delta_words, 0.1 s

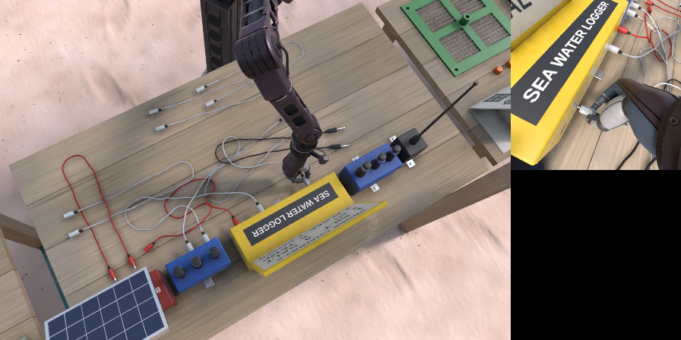R 209 1187 368, 52 84 -12, -79 42 -44, 2, tips 12 29 104, 13 49 105, 5 38 52, -9 36 47, -18 35 42. Base. Camera 1231, 5 95 31, 100 -6 0

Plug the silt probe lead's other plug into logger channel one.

R right 7 up 1 near 6 tipaway 0 close 2t506534481i508467479m500500501r500499500l500499501 B500500500
